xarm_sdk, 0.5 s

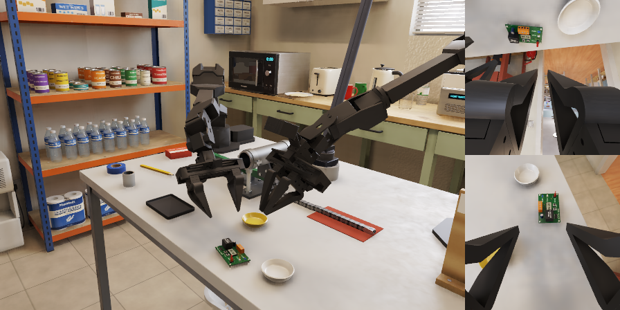R 474 81 915, 16 65 -74, 97 -24 -1, 62. L 467 195 963, 71 -16 -69, 24 97 2, 13. Camera 915 603 1256, -63 -71 -31, -75 66 2
right.set_servo_cartesian([474.5, 81.2, 915.2, -179.6, -42.2, 75.6])
right.set_gripper_position(802)
left.set_servo_cartesian([467.2, 194.9, 963.0, 178.4, 46.4, 164.9])
left.set_gripper_position(168)

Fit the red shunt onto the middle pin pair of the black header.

right.set_servo_cartesian([457.0, 51.0, 951.7, -179.4, -42.4, 75.4])
left.set_servo_cartesian([452.6, 201.8, 976.1, 178.7, 46.3, 165.4])
